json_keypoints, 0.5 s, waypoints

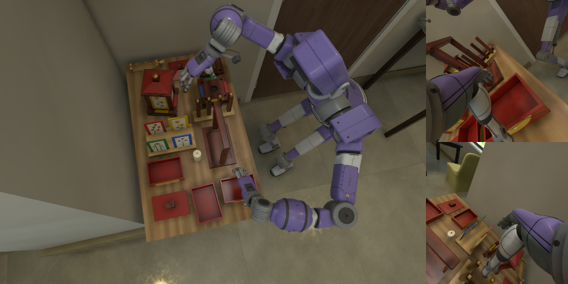R 537 -195 1145, 0 0 -100, 100 0 0, 96, tips 15 -12 123, 21 106 124, 4 106 125, -13 107 122. L 509 187 835, 16 -15 -98, 25 96 -10, 96, tips 14 27 114, 21 -121 114, 4 -122 116, -13 -122 112. Base. Camera 742 313 1997, -17 -30 -94, -91 42 3
{"right": {"points": [536.9, -195.3, 1265.1, 479.0, -195.3, 1145.0, 595.0, -195.3, 1145.1], "thumb": [14.9, -12.0, 123.1], "index": [21.1, 105.6, 124.2], "middle": [3.9, 106.3, 125.3], "ring": [-12.6, 106.7, 121.6]}, "left": {"points": [490.1, 204.9, 951.6, 524.1, 242.9, 828.5, 494.6, 131.4, 840.6], "thumb": [14.2, 27.1, 114.0], "index": [20.9, -121.4, 114.2], "middle": [3.9, -122.3, 115.5], "ring": [-12.6, -122.5, 111.5]}, "base": [0.0, 0.0, 0.000]}

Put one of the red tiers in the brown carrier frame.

{"right": {"points": [537.1, -195.4, 1265.0, 479.2, -195.5, 1144.9, 595.2, -195.5, 1145.1]}, "left": {"points": [491.5, 203.2, 938.9, 525.5, 241.2, 815.7, 496.0, 129.7, 827.8], "thumb": [15.1, 27.7, 113.5], "index": [20.8, -121.5, 114.2], "middle": [3.9, -122.3, 115.6], "ring": [-12.6, -122.3, 111.6]}}
